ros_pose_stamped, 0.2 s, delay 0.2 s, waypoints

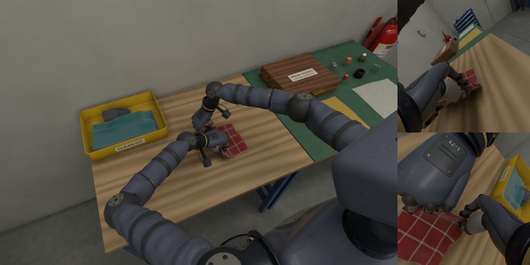R 614 0 59, 2 -30 -95, -8 95 -30, 0, tips 16 33 125, 24 48 125, 7 48 125, -10 43 56, -22 42 51. L 502 -25 61, 3 -30 -95, -8 95 -30, 0, tips 14 -32 125, 24 -46 124, 7 -47 125, -10 -43 56, -22 -42 51. Base. Camera 79 267 875, 54 -23 -81, -41 -91 -1
right_pose: {position: {x: 0.6145, y: -0.0002, z: 0.0594}, orientation: {x: -0.039, y: 0.987, z: -0.153, w: 0.004}}
right_gripper: {position: 0.0002}
right_thumb: {thumb_x: 0.0155, thumb_y: 0.0326, thumb_z: 0.1249}
right_index: {index_x: 0.0235, index_y: 0.0476, index_z: 0.1245}
right_middle: {middle_x: 0.0074, middle_y: 0.0481, middle_z: 0.1254}
right_ring: {ring_x: -0.0099, ring_y: 0.0426, ring_z: 0.0556}
right_little: {little_x: -0.0218, little_y: 0.0415, little_z: 0.0508}
left_pose: {position: {x: 0.5020, y: -0.0247, z: 0.0607}, orientation: {x: -0.040, y: 0.987, z: -0.153, w: 0.006}}
left_gripper: {position: 0.0000}
left_thumb: {thumb_x: 0.0141, thumb_y: -0.0317, thumb_z: 0.1249}
left_index: {index_x: 0.0236, index_y: -0.0462, index_z: 0.1244}
left_middle: {middle_x: 0.0067, middle_y: -0.0466, middle_z: 0.1251}
left_ring: {ring_x: -0.0100, ring_y: -0.0433, ring_z: 0.0558}
left_little: {little_x: -0.0218, little_y: -0.0418, little_z: 0.0509}
base: {forward: 0.0000, left: 0.0000, turn_left: 0.000}

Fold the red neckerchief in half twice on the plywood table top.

right_pose: {position: {x: 0.6114, y: 0.0359, z: 0.0335}, orientation: {x: -0.040, y: 0.981, z: -0.191, w: 0.007}}
right_gripper: {position: 0.0000}
right_thumb: {thumb_x: 0.0163, thumb_y: 0.0508, thumb_z: 0.1189}
right_index: {index_x: 0.0216, index_y: 0.0419, index_z: 0.1226}
right_middle: {middle_x: 0.0057, middle_y: 0.0408, middle_z: 0.1217}
right_ring: {ring_x: -0.0098, ring_y: 0.0425, ring_z: 0.0556}
right_little: {little_x: -0.0215, little_y: 0.0415, little_z: 0.0508}
left_pose: {position: {x: 0.4992, y: 0.0118, z: 0.0344}, orientation: {x: -0.041, y: 0.981, z: -0.191, w: 0.008}}
left_thumb: {thumb_x: 0.0166, thumb_y: -0.0494, thumb_z: 0.1193}
left_index: {index_x: 0.0216, index_y: -0.0410, index_z: 0.1225}
left_middle: {middle_x: 0.0054, middle_y: -0.0399, middle_z: 0.1217}
left_ring: {ring_x: -0.0104, ring_y: -0.0429, ring_z: 0.0557}
left_little: {little_x: -0.0212, little_y: -0.0409, little_z: 0.0515}
base: {forward: 0.0001, left: 0.0000, turn_left: 0.000}
